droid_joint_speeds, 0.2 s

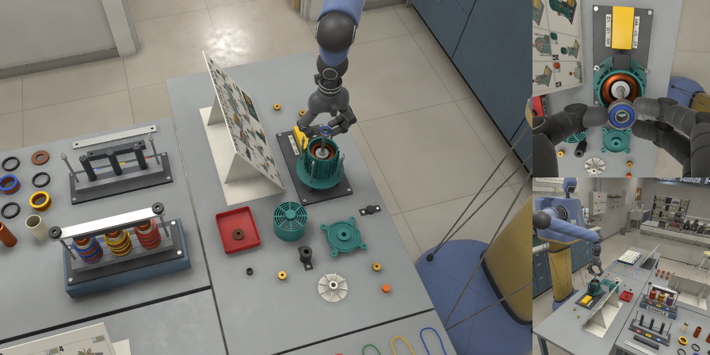R joints 105 54 -122 118 -70 0 -28, 631 -345 238, -3 0 -100, -100 1 3, 26, tips 0 -26 158, 15 23 160, -15 24 160. Torso joints 877. Base. Camera 1033 484 1357, -15 -54 -83, -96 27 0

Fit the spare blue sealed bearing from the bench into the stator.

[-0.05, -0.01, -0.01, -0.03, 0.03, -0.04, -0.02, 0.92, 0.000, 0.000, 0.000, 0.000, 0.000, 0.000, 0.000, 0.000, 0.000, 0.000, 0.000, 0.000, 0.00]
